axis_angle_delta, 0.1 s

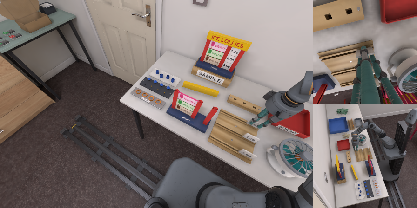R 517 -78 56, -1 0 -100, 50 -87 0, 30. Base. Camera -1 206 670, 46 29 -84, 54 -84 0

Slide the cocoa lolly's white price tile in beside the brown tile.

position: 0.0 0.0 -0.6; rotation: 0.52 -0.83 -0.20 0.6; gripper: 0.9
base: 0.0 0.0 0.0
